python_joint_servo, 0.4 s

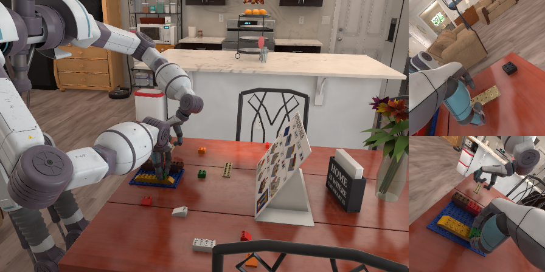R joints 60 26 -85 109 61 -53 -17, 423 159 823, 0 1 -100, -8 100 1, 25, tips 21 35 153, 34 80 154, 9 81 154. L joints 46 75 -70 107 90 -92 -143, 332 466 803, -1 -1 -100, 99 12 -1, 25, tips 24 -26 134, 25 -88 135, 9 -54 92. Torso joints 550. Base. Camera 906 -961 1452, -25 90 -36, 96 27 1
right.servo_j([1.052, 0.452, -1.480, 1.896, 1.069, -0.921, -0.294])
right.gripper.move(0.025)
right.move_thumb(0.021, 0.035, 0.153)
right.move_index(0.034, 0.080, 0.154)
right.move_middle(0.009, 0.081, 0.154)
left.servo_j([0.798, 1.301, -1.215, 1.876, 1.577, -1.599, -2.489])
left.gripper.move(0.025)
left.move_thumb(0.024, -0.026, 0.134)
left.move_index(0.025, -0.088, 0.135)
left.move_middle(0.009, -0.054, 0.092)
torso.move(0.550)
base.move(0.000, 0.000, 0.000)

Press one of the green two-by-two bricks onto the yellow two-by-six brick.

right.servo_j([1.050, 0.452, -1.481, 1.892, 1.067, -0.919, -0.296])
right.gripper.move(0.010)
right.move_thumb(0.024, 0.064, 0.144)
right.move_index(0.032, 0.065, 0.150)
right.move_middle(0.008, 0.067, 0.149)
left.servo_j([0.792, 1.290, -1.221, 1.865, 1.555, -1.594, -2.492])
left.gripper.move(0.026)
left.move_thumb(0.024, -0.027, 0.134)
left.move_index(0.025, -0.090, 0.135)
left.move_middle(0.008, -0.054, 0.093)
